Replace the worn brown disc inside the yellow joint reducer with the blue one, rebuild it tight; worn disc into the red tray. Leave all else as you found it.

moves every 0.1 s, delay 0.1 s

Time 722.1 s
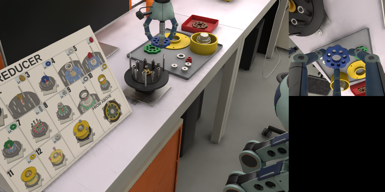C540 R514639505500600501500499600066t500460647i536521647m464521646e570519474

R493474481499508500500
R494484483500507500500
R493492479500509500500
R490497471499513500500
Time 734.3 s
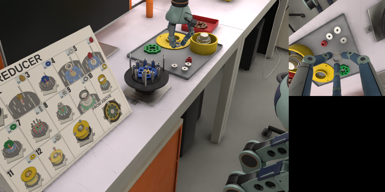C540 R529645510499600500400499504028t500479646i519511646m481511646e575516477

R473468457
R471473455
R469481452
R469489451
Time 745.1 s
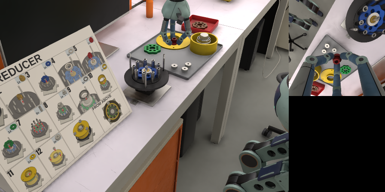C540 R524633492500600501409500540021t500482646i516509646m484510646e579508466

R478491475500490500500
R473497470500487500500
R468499465499485500500
R469500465499486500500
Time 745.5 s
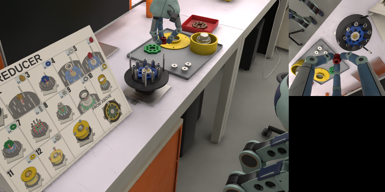C540 R514628480500600501403500524021t500482646i516509646m484510646e577509461

R474503470500488501500
R482514479500491501500
R489525488499495500500
R495528495499498500500
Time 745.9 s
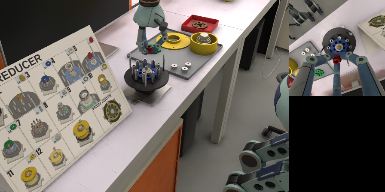C540 R503631467500600501400500506021t500482646i516509646m484510646e569513456

R498523499
R501513500
hold
hold
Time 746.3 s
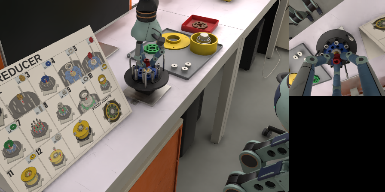C540 R502640466500600500400500505021t500482646i516509646m484510646e564518457

hold
R499501501
hold
R500503500
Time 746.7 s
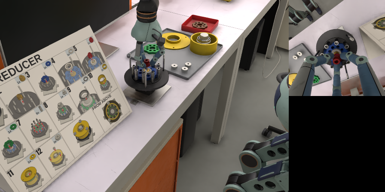C540 R502641466500600500400500505021t500482646i516509646m484510646e564518457

R500504500
R500505500
R500504500
hold
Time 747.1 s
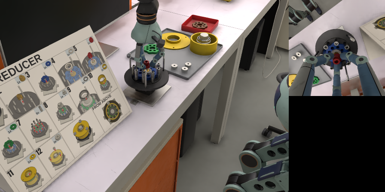C540 R502642466500600500400500505021t500482646i516509646m484510646e563519457

hold
hold
R500507500500499500500
R500512500i495496498
R499509500
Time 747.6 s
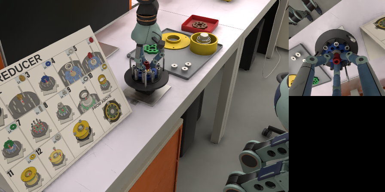C540 R502644466500600500400500504021t500482646i516509646m484510646e563519457

R499503500
hold
hold
Rt500503499i497498499m503498499
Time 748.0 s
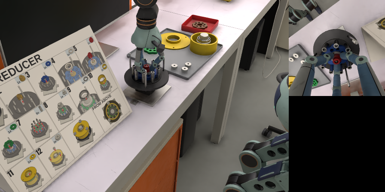C540 R501646466500600500400500504021t500482646i516509646m484510646e561521457

Rt500499500i499500500m501500500
Rt500498500i502501500m498501500
Rt500496500i504502500m496502500
Rt500491500i508505500m492504500
Rm492504500
Ri505503500m495503500
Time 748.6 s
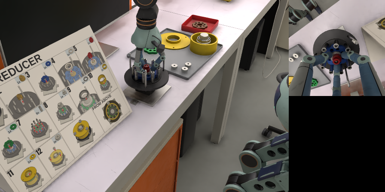C540 R501646466500600500400500504033t500476647i521512647m479512646e561521457

Ri502501500
hold
hold
R500493500
R500481500
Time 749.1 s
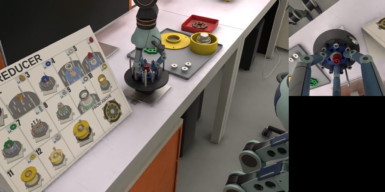C540 R501646466500600500400500504040t500472647i524514647m475514646e561521457

R500472500
R501468500
R500475500
R500488500
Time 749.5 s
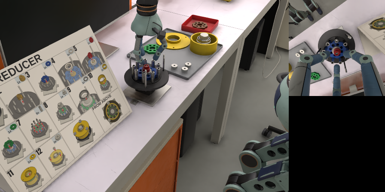C540 R502634466500600500400500504040t500472647i524514647m475514646e567515456

hold
hold
R500488505500497500500t500494500i505503500m495503500
R501478511500493500500t500482500i516509500m485509500
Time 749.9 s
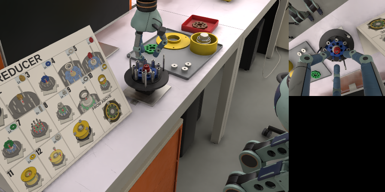C540 R502632466500600500400500503040t500472647i524514647m475514646e568514456

R503484525500484500500t500478500i519511500m481511500
R504496538500476500500m485509500
R503503551500468500500
R504506559501462500500
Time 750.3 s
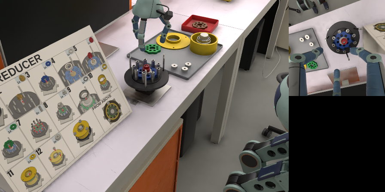C540 R503627482499600499405499469083t500450647i543524647m457525646e571513462

R506511562501460499500
R506515561501460499500
R505523560500461500500
R505528558500463500500
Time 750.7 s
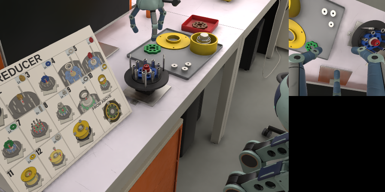C540 R504632505500600499433500425085t500449647i544525647m456525646e569519471

R505532556501464500500
R505532553501466501500
R504532546501470501500
R503531536501476500500
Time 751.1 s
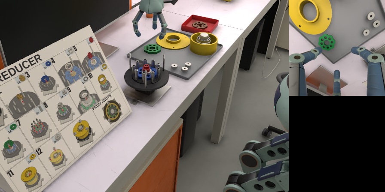C540 R506645529500600499480499402085t500449647i544525647m456525646e564532485

R502529521501486500500
R501525509501494501500
R500515502501498501500
hold
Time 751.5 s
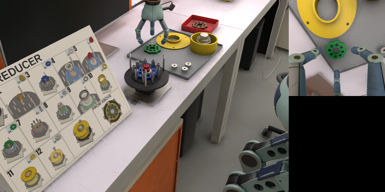C540 R507656537500600499498499400085t500449647i544525647m456525646e562543492

hold
hold
R501511500
R501522501
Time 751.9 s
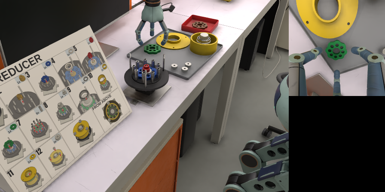C540 R507657537500600500498500400085t500449647i544525647m456525646e562543492

R500525501
R500520501
R500511500
hold
